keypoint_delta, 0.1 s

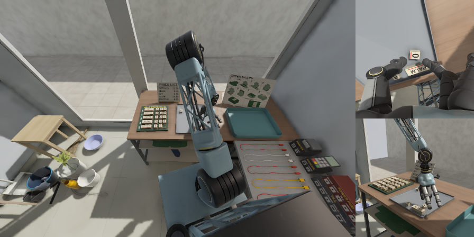R 245 841 648, 2 100 -1, 91 -3 -41, 39, tips 0 -32 176, 30 124 157, 0 30 178, -30 124 157. Camera 908, 0 78 62, 100 0 0

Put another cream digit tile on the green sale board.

R500507500498501502506500498t500500500i500500500m500500500r500499501
